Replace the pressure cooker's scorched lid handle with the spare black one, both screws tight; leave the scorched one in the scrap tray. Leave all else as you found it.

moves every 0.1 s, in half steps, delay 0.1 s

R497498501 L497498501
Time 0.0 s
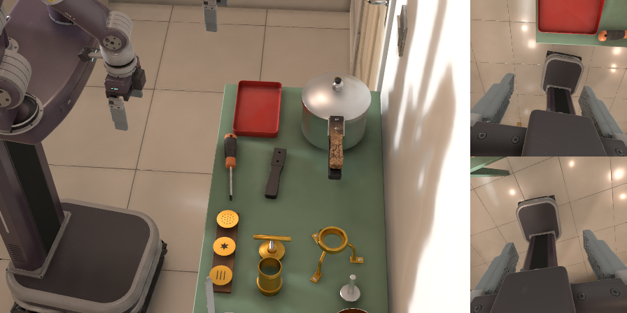C549 R435810558500600500477500403094e381710560 L483809636500600501476501403094e424715646

R497496501 L498494499
R497486501e500488500 L498486499e500488500
R498474499e500474500 L497474501e500474500
R498464499e502462501 L497464501e500462500
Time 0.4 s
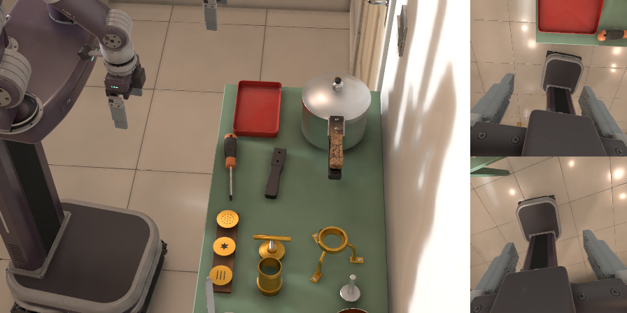C549 R435808558500600500477500403094e381709560 L484807636500600501476501403094e424715646

R497456501e498458499 L497454501e500458500
R497446501e493454501 L498444499e496454500
R497444501e494454499 L497446501e496454500
R496452498e498456499 L496454500e498456499
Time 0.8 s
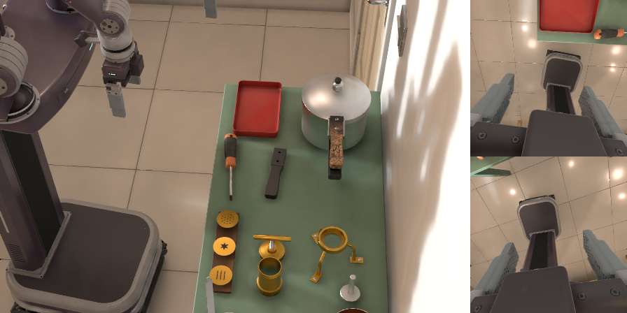C549 R435798558500600500477500403094e380700560 L484796636500600501476501403094e424706647

R498458499e500458500 L497458501e500458500
R498458499e500458500 L498456499e500458500
R497456501e500458500 L498456499e500458500
R497458501e502458501 L498458499e500458500
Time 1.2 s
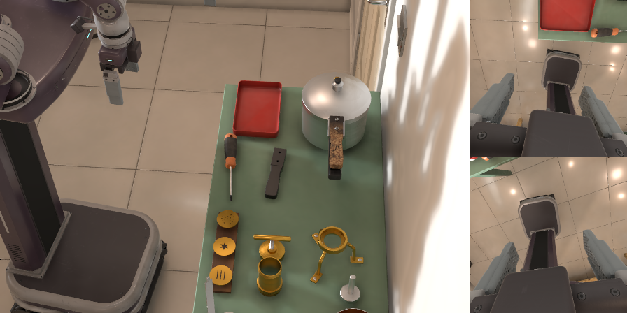C549 R435789558500600500477500403094e380691560 L484787636500600501476501403094e424697647

R497456501e502456501 L497456501e500458500
R497458501e500458500 L497458501e500458500
R497458501e500458500 L497456501e500456500
R498456499e500458500 L497456501e500456500
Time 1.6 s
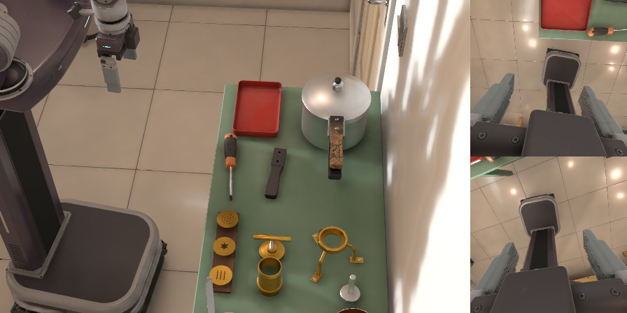C549 R435780558500600500477500403094e380682560 L484778636500600501476501403094e424688647

R498454499e500456500 L498454499e500456500
R496458500e500456500 L496458498e500458500
R497458501e500458500 L496456500e500458500
R498456499e500458500 L497456501e500458500
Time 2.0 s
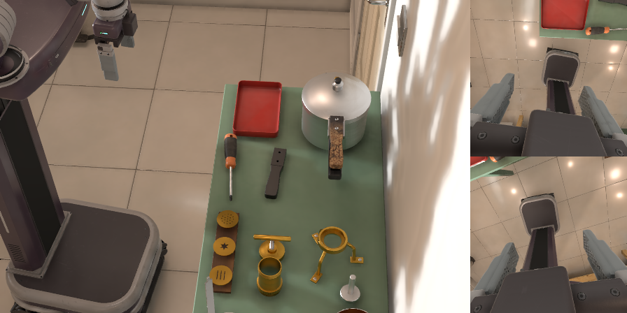C549 R435771558500600500477500403094e380673560 L484770636500600501476501403094e424679647

R497464501e504458500 L497464501e503460499
R497476501e509464499 L498474499e505466498
R497488501
hold
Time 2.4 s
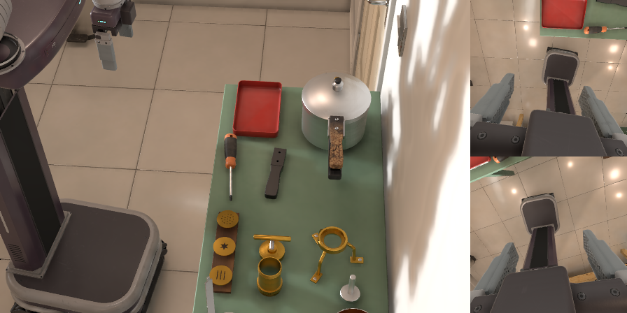C549 R435765558500600500477500403094e381665560 L483763636500600501476501403094e424670646

hold
hold
hold
hold
B504498503
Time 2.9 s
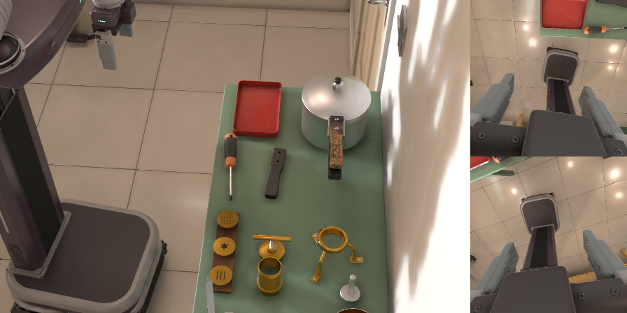C549 R435765558500600500477500403094e381664560 L484763636500600501476501403094e425670646

R498498499 B513494510
B525489518
L507500494 B536484526
B545480532
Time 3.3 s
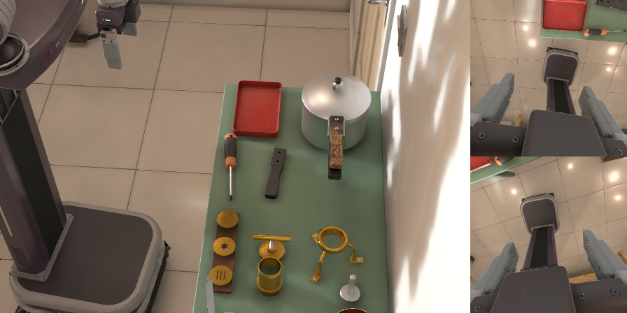C549 R439764558501600500480500402094e387664557 L485763637501600500479500402094e428670645

B553477537
B559475541
B561474544
B561474544
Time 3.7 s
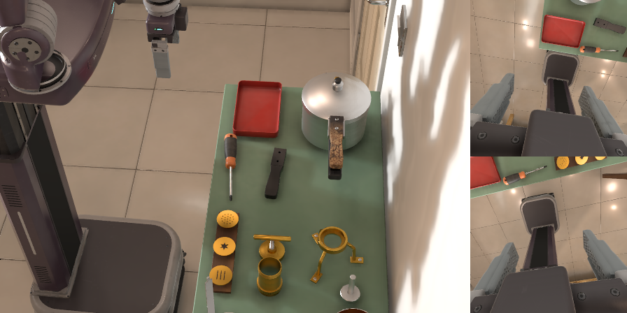C549 R465765551500600500490500401094e411664546 L503763634500600501489501401094e443670637

B558475542
B555476539
B548479534
B540483529
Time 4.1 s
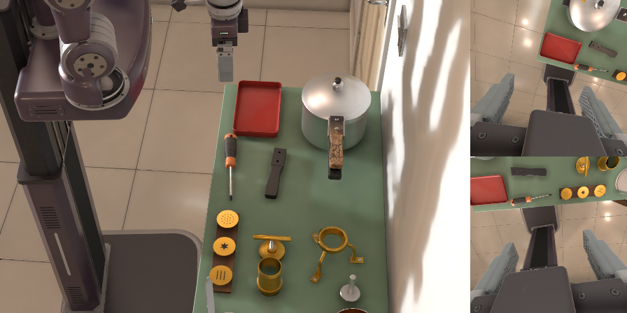C549 R494765548500600500502500400094e441664537 L521763636500600501502501400094e461670631

B529487521
B518492513
hold
hold
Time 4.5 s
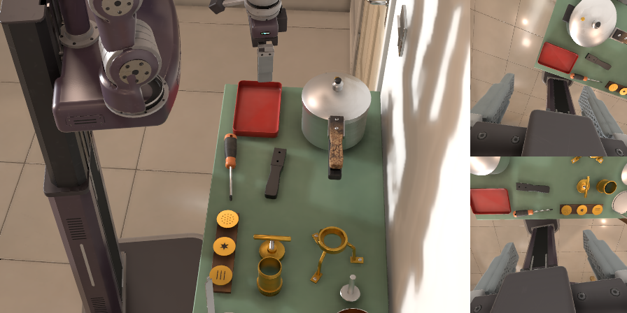C549 R510765548500600500509500400094e456664533 L531763637499600501508501400094e470669629

hold
hold
hold
hold
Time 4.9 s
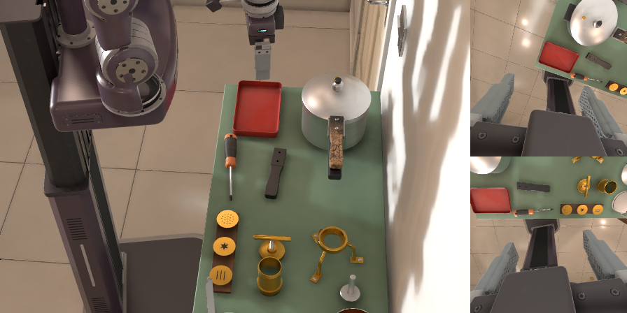C549 R508765549500600500509500400094e457664534 L529763638500600501508501400094e471670629

hold
hold
hold
hold
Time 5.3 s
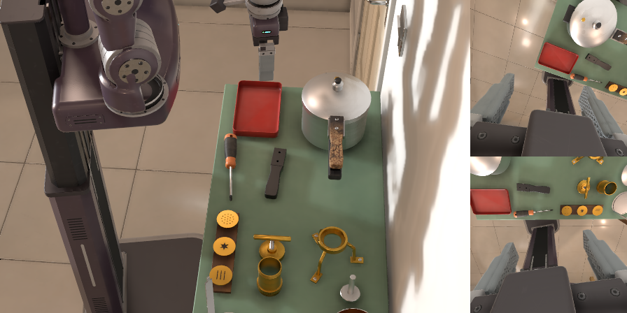C549 R509765549500600500509500400094e457664534 L531763638500600501508501400094e471670629

R505506478500490500497 L488518482500490500500
R515516454500478500492 L481540459500478500496
R525528430500468500500 L473558436500466500500
R530534415500460500495 L465570424500458500500
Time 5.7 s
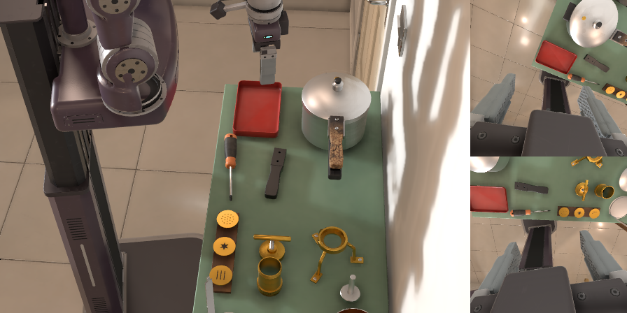C549 R510767544500600500517500401086e459665533 L528767634500600501516501401090e471670628

R531534407498454499500 L459578417500456500500
R530536404498450499495 L457580417500458500495
R530536404499448497500 L457578417498458499500
R530536404497446497496 L457578418498460499500
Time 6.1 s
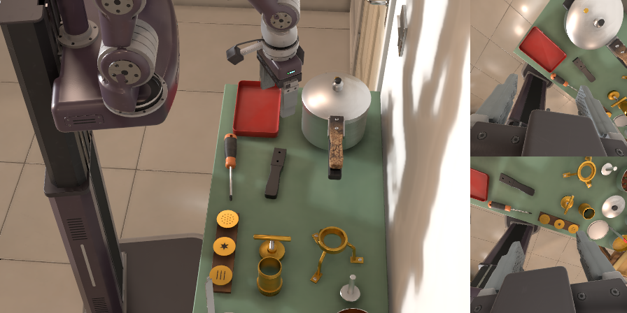C549 R517774526499600501547501412076e469668529 L521783617500600501545502411085e475673621

R528534410496446498500 L457580418498460499500
R525530421496452498500 L459580417498462499495
R519522441498464499500 L457580417498462499500
R510512461498476499500 L459578417498462499500
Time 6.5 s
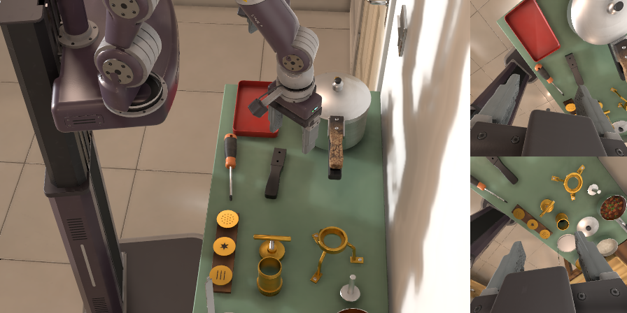C549 R524782508500600501576501435072e479673520 L513801600499600501569501428080e482681609

R502504481 L458580419498462499500
R500498496496496498497 L458578421498462499495
R497498503498500499497 L457580418496462498500
L457582417496460498500
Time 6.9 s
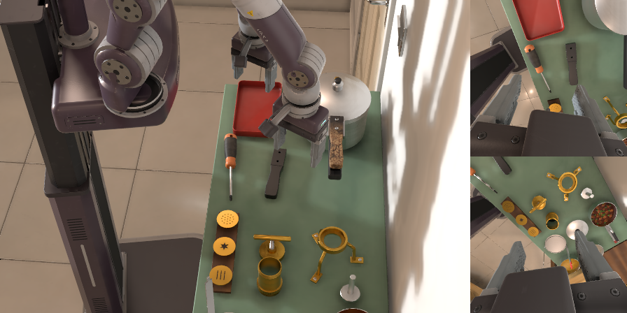C549 R526783502500600500583500444069e482674517 L504818582499600502586502449075e487693593

L459580417498460499500
L461578418498460499496
L460574420496460498500
L463568428496464498500
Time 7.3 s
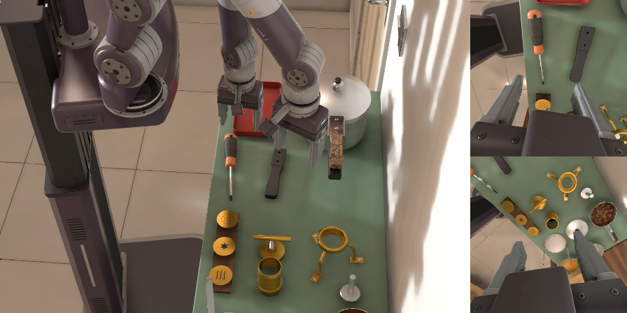C549 R526783502500600500583500444069e482674517 L496835565499600502597501477071e485709575

L473550447498472499500
L480534465498480499500
L490514483
hold
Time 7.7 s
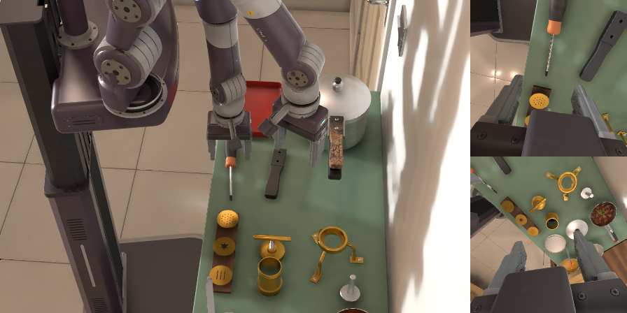C549 R525783502500600500583500444069e482674517 L490847553500600501600501498071e481721565

hold
hold
L497500501
hold
